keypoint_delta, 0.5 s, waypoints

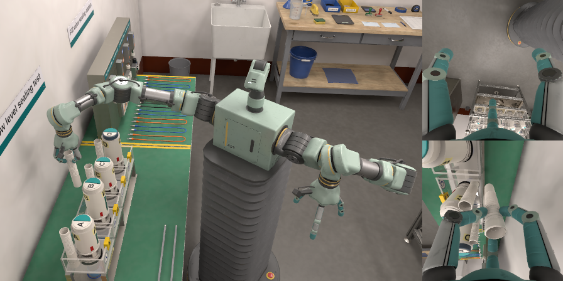R -530 1059 1159, -7 99 11, -89 -11 45, 25, tips 0 -19 144, 18 11 145, -19 11 145. L 376 921 779, 0 100 0, -64 0 77, 142, tips 0 82 147, 71 -41 147, -71 -41 147. Base. Camera 1447, 3 63 78, 100 -5 0

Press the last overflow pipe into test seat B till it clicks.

R549491343512501501477497493t500539469i453474448m547473449 L501500500 B500500500
